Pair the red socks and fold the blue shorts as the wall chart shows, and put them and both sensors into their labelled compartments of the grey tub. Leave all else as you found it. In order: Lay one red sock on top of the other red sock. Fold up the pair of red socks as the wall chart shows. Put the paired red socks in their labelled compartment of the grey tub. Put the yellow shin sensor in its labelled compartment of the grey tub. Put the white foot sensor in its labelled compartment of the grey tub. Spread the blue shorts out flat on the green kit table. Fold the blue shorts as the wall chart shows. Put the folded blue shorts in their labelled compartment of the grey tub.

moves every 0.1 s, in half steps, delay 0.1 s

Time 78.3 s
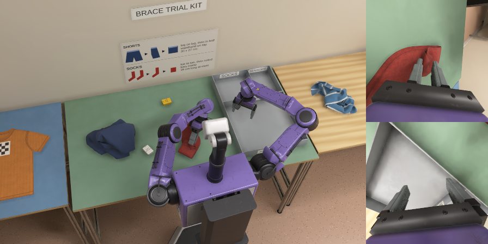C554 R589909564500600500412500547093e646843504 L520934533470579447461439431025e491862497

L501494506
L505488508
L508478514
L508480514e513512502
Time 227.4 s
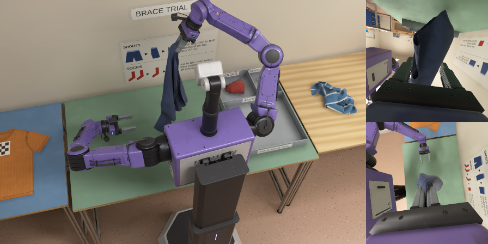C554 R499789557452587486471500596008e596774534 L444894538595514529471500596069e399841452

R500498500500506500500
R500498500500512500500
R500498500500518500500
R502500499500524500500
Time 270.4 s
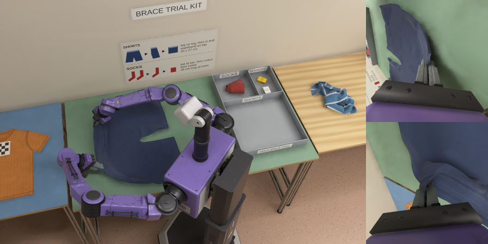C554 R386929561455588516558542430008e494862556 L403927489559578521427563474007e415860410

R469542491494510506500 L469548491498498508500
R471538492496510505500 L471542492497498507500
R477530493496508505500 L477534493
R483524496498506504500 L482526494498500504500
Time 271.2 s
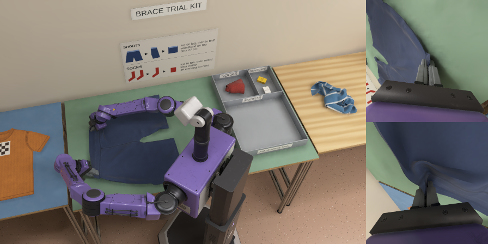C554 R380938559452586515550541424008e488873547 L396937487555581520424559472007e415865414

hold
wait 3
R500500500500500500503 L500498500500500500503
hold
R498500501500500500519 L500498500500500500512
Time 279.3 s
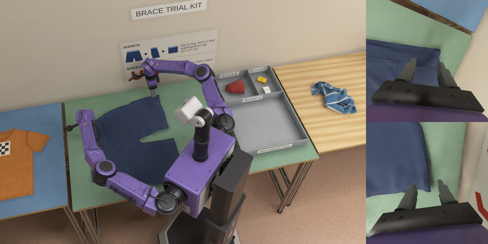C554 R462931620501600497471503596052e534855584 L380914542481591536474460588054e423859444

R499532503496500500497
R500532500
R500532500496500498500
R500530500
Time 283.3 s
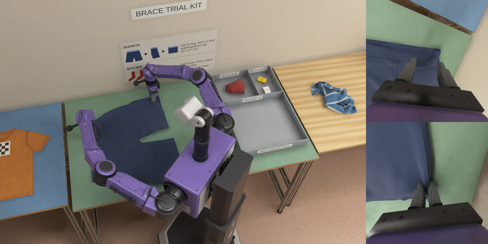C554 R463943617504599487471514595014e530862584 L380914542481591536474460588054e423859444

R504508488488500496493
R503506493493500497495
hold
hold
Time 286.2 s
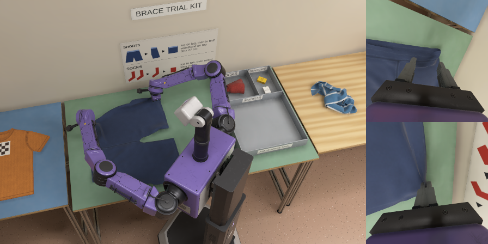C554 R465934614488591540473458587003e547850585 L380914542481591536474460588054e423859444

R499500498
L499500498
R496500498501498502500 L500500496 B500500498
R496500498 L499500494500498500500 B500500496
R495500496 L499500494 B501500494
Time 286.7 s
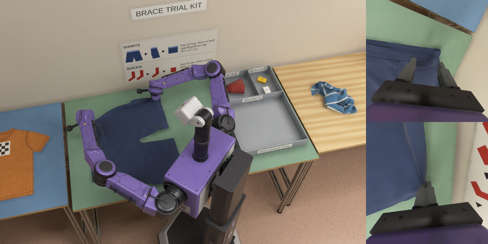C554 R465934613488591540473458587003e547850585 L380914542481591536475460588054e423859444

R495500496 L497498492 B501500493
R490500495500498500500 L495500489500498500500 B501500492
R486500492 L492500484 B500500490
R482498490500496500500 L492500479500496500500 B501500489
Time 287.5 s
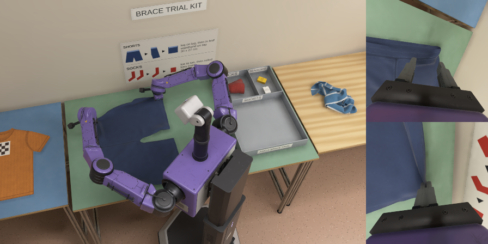C554 R468934615489591541475458587003e550849585 L383914546482591537476460588054e420857446

R464500480500492500500 L481498458500494500500e484498463 B501500483
R460498480500492500500 L480500456500492500500 B501500481
R458498479500492500500 L478500453500492500500 B502500480
R455500476500492500500 L477500451500492500500 B502500479
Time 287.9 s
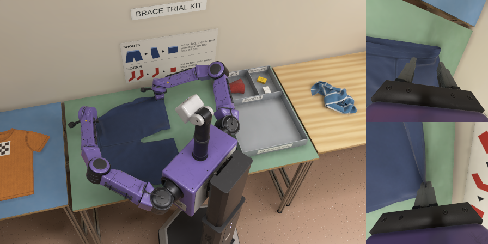C554 R470934616489591540476458588003e551849583 L384914547482591537477460589054e417857446

R451500474501490502500 L474500448500490500500 B502500479
R448500473501490502500 L472500444500490500500 B502500478
R445498473501490502500 L470498441500490500500 B502500477
R444500471500490500500 L469500439500490500500e483498447 B502500476
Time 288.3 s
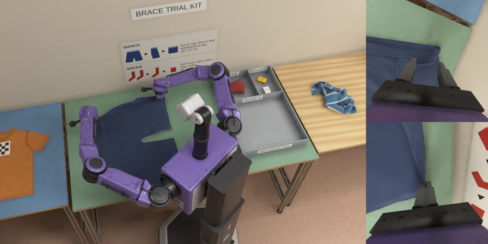C554 R471934616490591541477458588003e552849582 L384914548482591538478459589054e413855446

R443500472500488500500 L468502437499488498500 B502500475
R440500469500488500500 L469500435499488498500 B502500475
R437498471500488500500 L468500433498488501500 B502500474
R435498467500488500500 L467498431498488501500 B502500474
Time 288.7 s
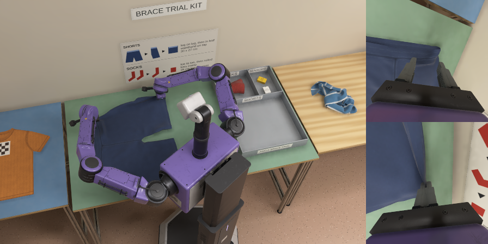C554 R472934617490591541477458588003e553850580 L384914549483591537478460589054e409854446

R435500467500488500500 L466500430500488500500 B502500474
R432500467501486502500 L463500429500486500500e487502437 B502500474
R432500467501486502500 L463500426500486500500e487506433 B502500473
R432498467501486502500 L463500426500486500500 B502500473
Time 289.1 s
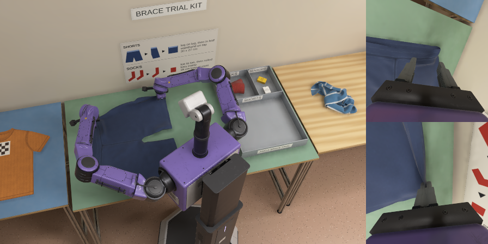C554 R472934617490591541477458588003e553850578 L385914550483591538479459589054e405853446

R432498467500486500500 L465500428499488498500 B502500473
R431500465500486500500 L463500426499488498500 B502500474
R429500466500486500500 L463500426497488499500 B502500474
R429500466501488502500 L462500427498486501500 B502500474
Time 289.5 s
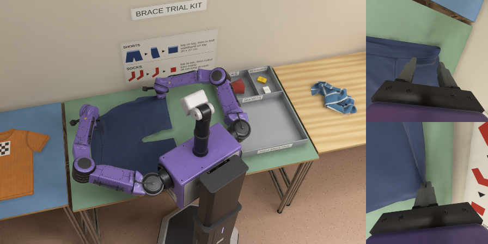C554 R473934617490591541477458588003e553852575 L385914550483591538479459589054e402854446

R432500467501488502500 L463500426498486501500 B502500474
R432498467501488502500 L465500428500486500500 B502500475
R432498467500486500500 L465500428500486500500 B502500476
R434500466500486500500 L464500431500488500500e497520434 B502500476
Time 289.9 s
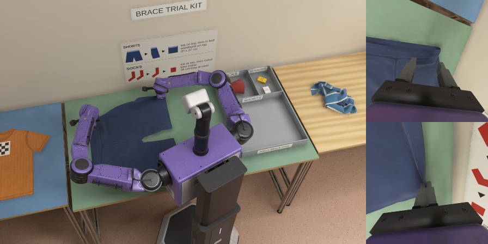C554 R472934617490591541478458588003e553853572 L385914549483591537479460589054e399855445

R435500467500488500500 L464500431500488500500e497524438 B502500476
R436500469501488502500 L466500434500488500500 B502500477
R439500470501488502500 L469500435500488500500 B502500479
R440500471500488500500 L468500437500488500500 B502500480
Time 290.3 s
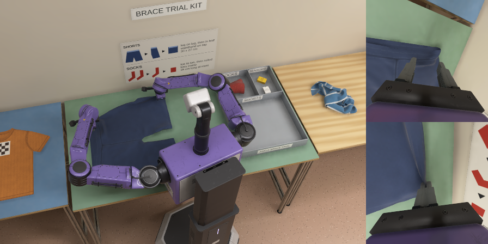C554 R471934616490591541477458588003e552856569 L384914549483591538478459589054e397858444

R443498472500488500500 L468500437499488498500 B501500481
R444498474500490500500 L470500441497490499500 B501500481
R448500473501490502500 L472500444498490501500 B501500482
R451500474501490502500 L474500448500492500500 B502500484
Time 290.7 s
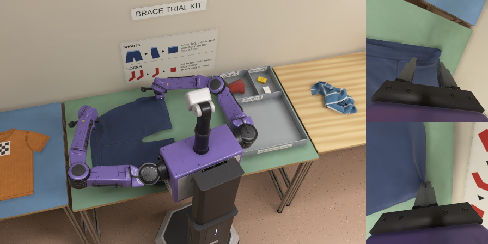C554 R470934616490591540476458588003e551858566 L383914547483591537478460589054e396862443

R453500477501490502500 L475500452500490500500 B501500485
R454500479500492500500 L476500454500492500500 B501500487
R457498480500492500500 L477500455500492500500 B501500488
R462498481500494500500 L481500458500492500500 B501500489
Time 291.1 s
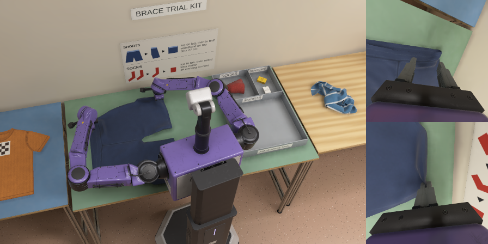C554 R469934615489591540475458587003e550859564 L383914546482591537477459588054e396866442

R466500483500494500500 L482500464 B501500490
R470500486501494502500 L485500469500494500500 B501500492
R474500488501494502500 L488498472498494501500 B501500494
R476500489 L487500475 B500500495
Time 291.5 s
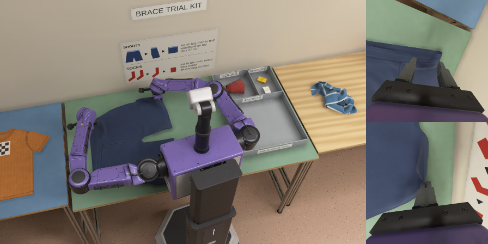C554 R467934615488591540475458587003e548861562 L382914544482591537476459588054e396869440

R479500489500496500500 L490500480500496500500 B500500496
R485500491 L491500482
R487500494 L493500485500498500500
R490500495500498500500 L494500490
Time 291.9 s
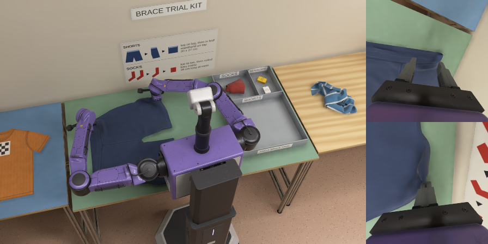C554 R465934614488591540474458587003e547862560 L381914542481591537475459588054e396871439

R491500496 L495500492500498500500
hold
hold
R500498500
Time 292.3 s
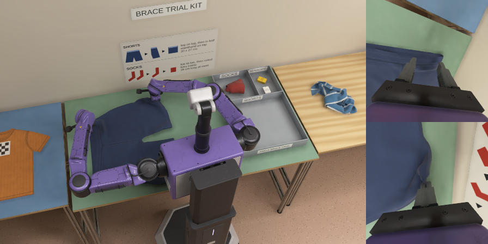C554 R464934613488591540473458587003e545863559 L380914541481591537474459588054e397872438

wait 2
R500500500 L500502514496500498500
L500504531491502496500
L500506549484502493500
L501508563480504491500
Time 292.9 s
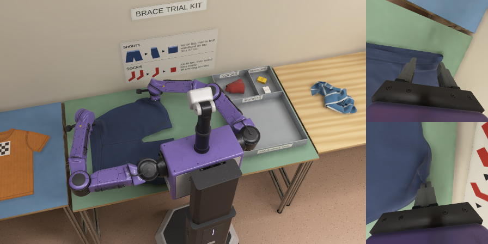C554 R463934613487591540473458587003e545863559 L380914542482592535474461588054e396871440

L501510570479504489500
L501512573479504489500
L498514569479504489500
L498514565480504491500
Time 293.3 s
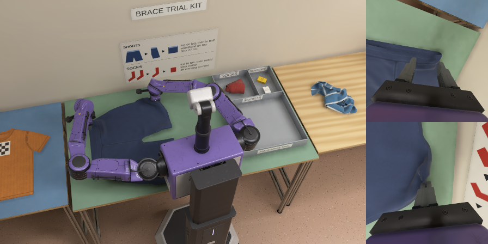C554 R463934613487591540473458587003e545863559 L380916553488596524474473593054e395861456

L499518555480504491500
L500522549481504493500
L499526543481504493500
L499530540481504493500
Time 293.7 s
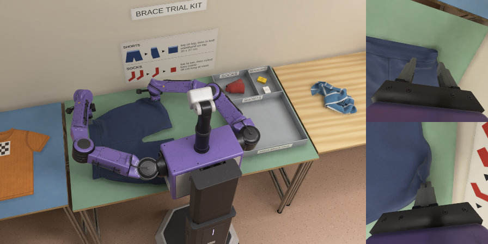C554 R463934613487591540473458587003e545863559 L379919563493599513475486596054e398856473

L499532536483504492500
L500532533484502493500
L498528527487502494500
L498524520491502496500
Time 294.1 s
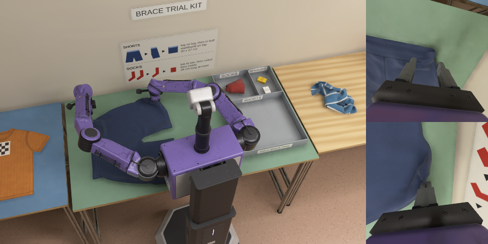C554 R463934613487591540473458587003e545863559 L379924569498600503477497597054e402857487

L500514512
hold
L501502502500500500500
hold
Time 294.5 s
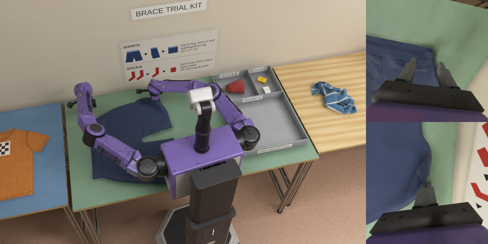C554 R463934613487591540473458587003e545863559 L379927572500600498478502597054e405859494

hold
hold
L501506502499498498500
L502512503498494497500
L505520504500492496500
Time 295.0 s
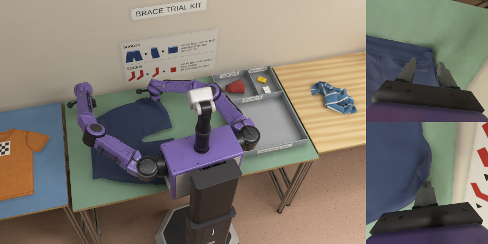C554 R463934613487591540473458587003e545863559 L379927572500600498477502597054e405860494

L507526507500490496500
L506530506500488496500
L504530507499488494500
L503530505499490494500
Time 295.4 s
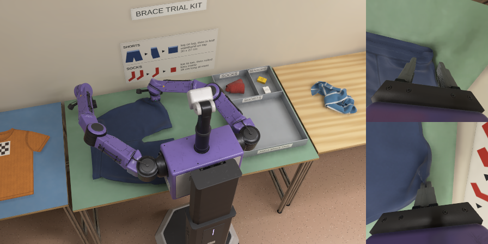C554 R463934613487591540473458587003e545863559 L380931573503600498472503596054e406862496

L502528503500492496500
L499528503500494496500
L498528501500494496500
L498528501
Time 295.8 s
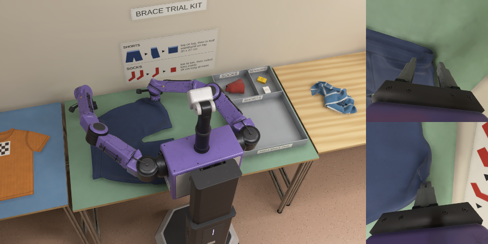C554 R463934613487591540473458587003e545863559 L380936573506600497467504594054e408864498

L501526502501496497500
L501522502
L500516500501496497500
L500510500
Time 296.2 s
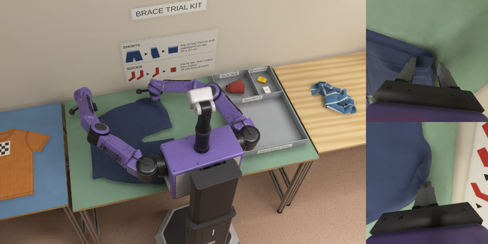C554 R463934613487591540473458587003e545863559 L380940574508600497465505594054e408867500

hold
L500502500500500500500
hold
hold
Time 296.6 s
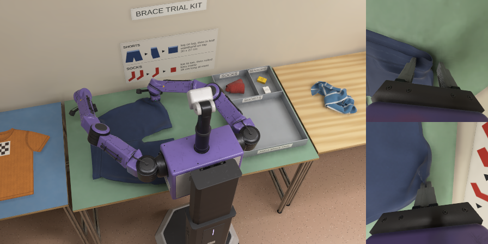C554 R464934613487591540473458587003e545863559 L380942574509600498464505593054e409868500

hold
L500502500
L500504500
L502508499
L502508499
L502508499
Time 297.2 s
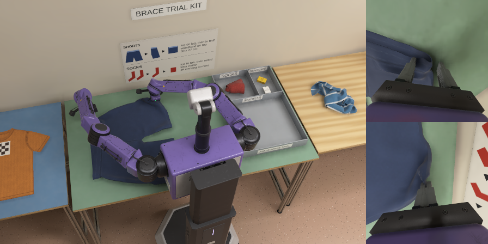C554 R463934613487591540473458587003e545863559 L380942574509600498464505593054e409868500

L500508500
L500508500
L501508502
hold
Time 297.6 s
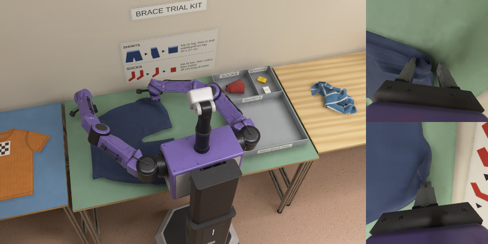C554 R464934613487591540473458587003e545863559 L380943573509600498464505593054e409869500

hold
L502506499
hold
hold
hold
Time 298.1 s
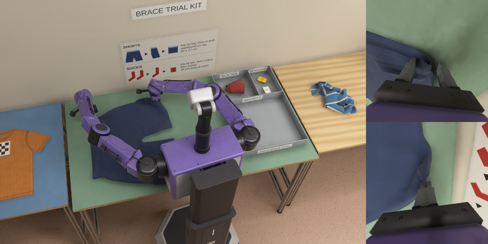C554 R464934613487591540473458587003e545863559 L380943573508600498464505593054e409869500

hold
L504506495497500499494
L505506492
L504506491496500498494
L505506490
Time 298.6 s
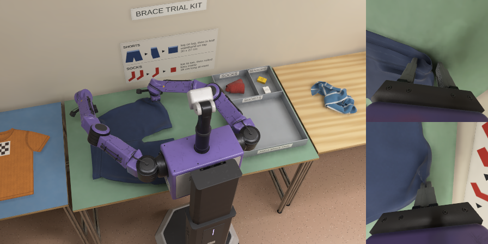C554 R464934613487591540473458587003e545863559 L380943573508600498464505593049e408868500

L504506488496502498494
L504506488496502498500
L504506488494500499491
L504506488493500497490
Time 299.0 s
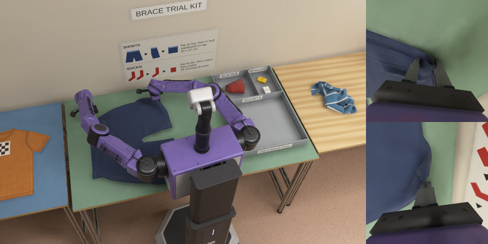C554 R464934613487591540473458587003e545863559 L381943572509600497465506593038e408868499

L504506488493500497496
L504506488
L504506488493500497493
L504506488493500497500
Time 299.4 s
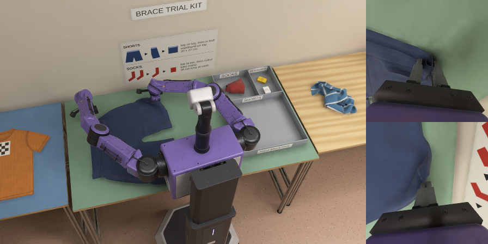C554 R464934613487591540473458587003e545863559 L381943571510599494465509593026e408868499

L504506488491500496494
L504506488
L503504489493500497500
L504506491
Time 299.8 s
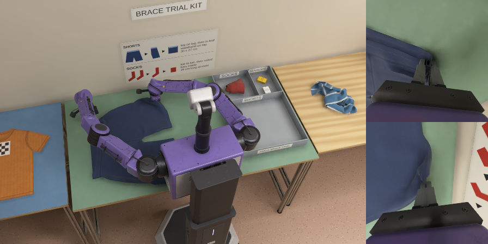C554 R464934613487591540473458587003e545863559 L382943570511599491465512593014e408868500

L502506492496500498493
L501506494497500499493
L501506497497500499500
hold
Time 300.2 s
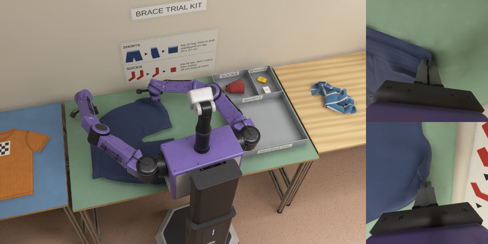C554 R464934613487591540473458587003e545863559 L382943569512599490465514593008e408868500

hold
hold
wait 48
R501490497 L499498498503500501500
R502478492 L498490497504500502500
